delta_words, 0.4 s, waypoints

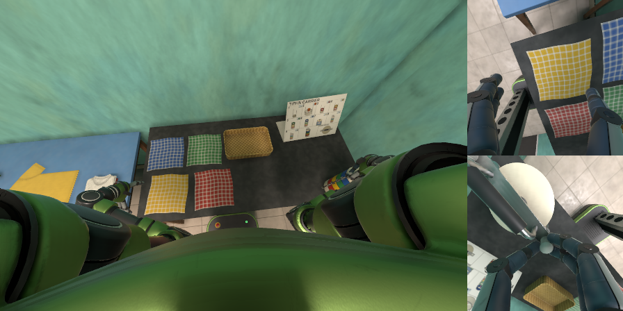R 584 737 254, 0 100 0, -54 -1 -84, 9, tips 0 -14 144, 12 12 146, -12 12 146. L -497 798 153, 0 100 0, 24 0 97, 126, tips 0 75 145, 12 -74 147, -12 -74 147. Base. Camera 1027, 0 90 43, 100 0 0

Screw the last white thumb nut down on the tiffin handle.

R right 1 up 1 cw 12 close 9t500510496i500492497m500492497 L right 0 B500500500
